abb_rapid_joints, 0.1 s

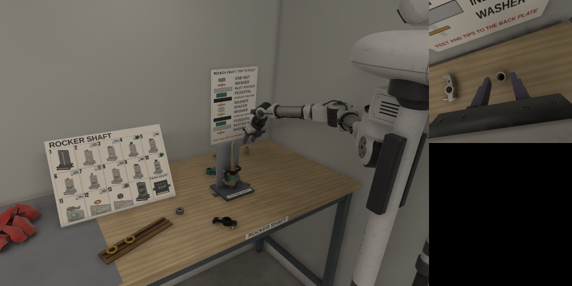R joints 36 89 -100 59 -99 53 27, 1004 -81 80, 50 1 -87, 2 -100 0, 41. Torso joints 686. Base. Camera -204 735 654, 83 -42 -38, -45 -89 1
MoveAbsJ [36.5,88.7,-100.4,59.0,-98.9,52.7,26.9], vmax, fine, tool0;
g_MoveTo 41.3;
Set_torso [685.6];
Set_base [0.0,0.0,0.0];

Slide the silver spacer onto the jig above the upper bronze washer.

MoveAbsJ [36.3,88.7,-100.5,59.0,-99.2,52.5,27.3], vmax, fine, tool0;
Set_base [0.0,0.1,0.0];
